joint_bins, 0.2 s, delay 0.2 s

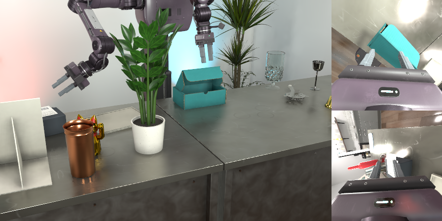R joints 98 62 -133 81 -80 -47 113, 437 -647 143, 1 -86 -50, -11 50 -86, 34. L joints 115 17 -114 108 -70 7 36, 457 43 207, 18 6 -98, 59 -81 7, 69. Torso joints 870. Base. Camera 1971 -788 603, -87 35 -36, 38 92 -1

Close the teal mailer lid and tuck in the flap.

128 128 128 128 129 128 127 78 122 122 129 105 127 144 176 255 128 128 128 128
